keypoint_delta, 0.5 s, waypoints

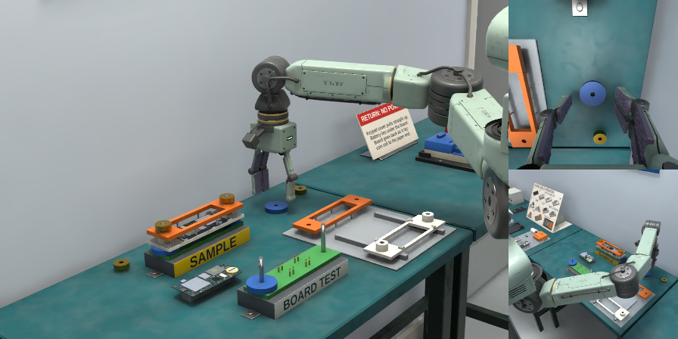R 21 569 1497, 0 100 0, -75 0 66, 70. Base. Camera 616, -1 33 94, 100 4 0

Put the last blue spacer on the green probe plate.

R501526500 B500500500
